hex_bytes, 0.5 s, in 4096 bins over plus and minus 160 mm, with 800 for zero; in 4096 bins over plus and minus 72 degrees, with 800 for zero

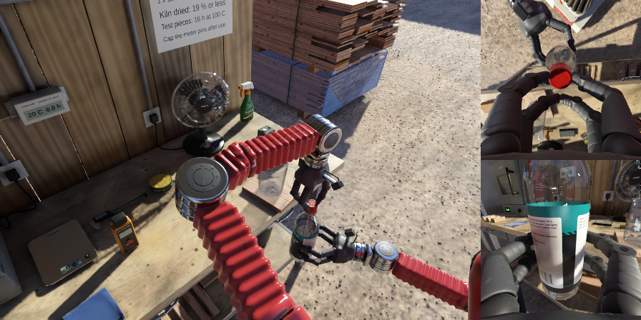R 209 816 583, -96 1 27, 27 1 96, 64, tips 19 -42 146, 18 39 146, -18 39 146, -18 -41 146. L 195 647 598, 1 100 0, -81 1 -59, 27, tips 19 20 146, 18 -23 146, -18 -6 141, -18 4 141. Camera 1822, 0 64 77, 100 0 0

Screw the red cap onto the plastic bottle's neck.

8008008008008008009B680080080080080080080080080080080080084574C8107F6801DA6E68800800800800800800800800800800800800
